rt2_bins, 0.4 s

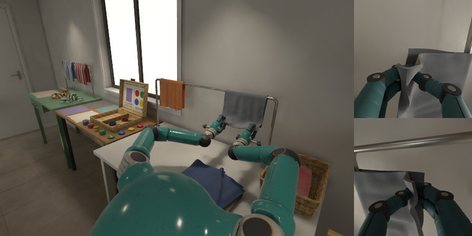R 777 35 249, 97 0 26, 26 1 -97, 0, tips 0 -7 146, 12 4 147, -12 4 148. L 775 219 253, 97 2 25, -25 -2 97, 0, tips 0 5 141, 12 -6 144, -12 -6 144. Base. Camera -261 -289 695, 70 61 -36, 66 -76 0

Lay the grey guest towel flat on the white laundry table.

0 105 127 146 128 134 128 255 128 128 128 128 128 128 128 128 128 106 129 146 129 134 128 255 128 128 128 128 128 128 128 128 128 128 128 128
